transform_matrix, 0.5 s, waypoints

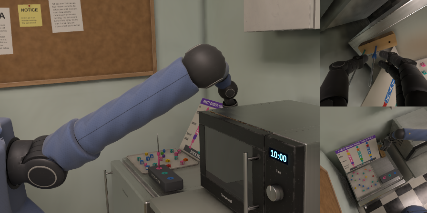R 493 -900 133, 26 -17 -95, 24 96 -10, 28, tips 0 -26 177, 15 25 178, -15 25 179. Base. Camera -1040 -617 597, 98 2 -18, 1 -100 -5
matrix: -0.934 0.241 0.262 0.493 0.202 0.965 -0.167 -0.900 -0.293 -0.103 -0.950 0.133; gripper: 0.028; thumb: 0.000 -0.026 0.177; index: 0.015 0.025 0.178; middle: -0.015 0.025 0.179
base: 0.000 0.000 0.000

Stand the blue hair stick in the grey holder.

matrix: -0.934 0.242 0.262 0.492 0.203 0.965 -0.168 -0.901 -0.293 -0.103 -0.950 0.111; thumb: 0.000 -0.026 0.176; index: 0.015 0.024 0.178
